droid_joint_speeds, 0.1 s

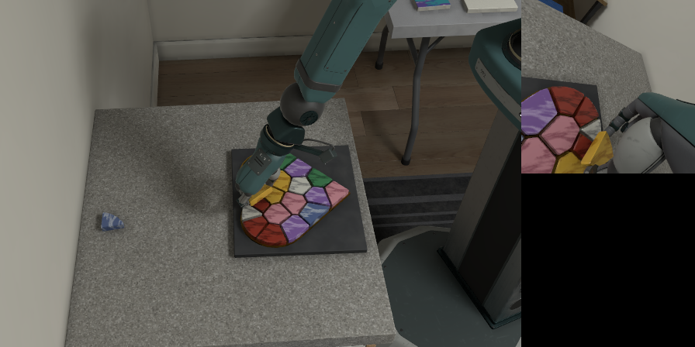R joints 7 49 108 -6 -30, 588 -69 64, -11 -29 -95, 94 28 -19, 30, tips 15 14 124, 15 74 125, 7 44 64. Torso joints 787. Base. Camera 887 651 1063, -25 -59 -77, -92 39 0

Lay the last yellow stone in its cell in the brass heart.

[0.31, 0.14, -0.21, 0.25, 0.04, 0.84, 0.000, 0.000, 0.000, 0.000, 0.000, 0.000, 0.000, 0.010, -0.002, 0.000, 0.000, 0.000, 0.00]
